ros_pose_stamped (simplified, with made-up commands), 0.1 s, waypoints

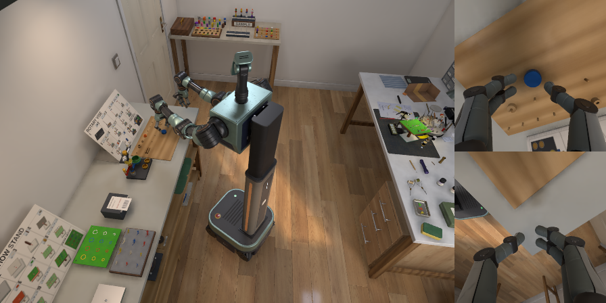R 649 -151 105, 0 0 -100, 100 -10 0, 17, tips 0 -18 146, 12 16 147, -12 16 147. L 644 79 58, 0 -2 -100, 1 100 -2, 44, tips 0 31 145, 12 -30 146, -12 -30 146. Base. Camera -556 913 1384, 40 -52 -75, -79 -61 0
right_pose: {position: {x: 0.6495, y: -0.1507, z: 0.1048}, orientation: {x: 0.742, y: 0.671, z: 0.001, w: 0.002}}
right_gripper: {position: 0.0168}
right_thumb: {thumb_x: 0.0000, thumb_y: -0.0178, thumb_z: 0.1457}
right_index: {index_x: 0.0115, index_y: 0.0161, index_z: 0.1468}
right_middle: {middle_x: -0.0115, middle_y: 0.0161, middle_z: 0.1468}
left_pose: {position: {x: 0.6438, y: 0.0792, z: 0.0578}, orientation: {x: 0.005, y: 1.000, z: -0.012, w: 0.001}}
left_gripper: {position: 0.0444}
left_thumb: {thumb_x: 0.0000, thumb_y: 0.0315, thumb_z: 0.1453}
left_index: {index_x: 0.0115, index_y: -0.0297, index_z: 0.1462}
left_middle: {middle_x: -0.0115, middle_y: -0.0303, middle_z: 0.1462}
base: {forward: 0.0000, left: 0.0000, turn_left: 0.000}

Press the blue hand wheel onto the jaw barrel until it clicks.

right_pose: {position: {x: 0.6495, y: -0.1506, z: 0.1050}, orientation: {x: 0.742, y: 0.671, z: 0.001, w: 0.002}}
right_gripper: {position: 0.0176}
right_thumb: {thumb_x: 0.0000, thumb_y: -0.0179, thumb_z: 0.1457}
right_index: {index_x: 0.0115, index_y: 0.0168, index_z: 0.1472}
right_middle: {middle_x: -0.0115, middle_y: 0.0168, middle_z: 0.1472}
left_pose: {position: {x: 0.6438, y: 0.0796, z: 0.0570}, orientation: {x: 0.003, y: 1.000, z: -0.013, w: 0.002}}
left_gripper: {position: 0.0445}
left_index: {index_x: 0.0115, index_y: -0.0301, index_z: 0.1463}
left_middle: {middle_x: -0.0115, middle_y: -0.0307, middle_z: 0.1462}
base: {forward: 0.0000, left: 0.0002, turn_left: 0.000}
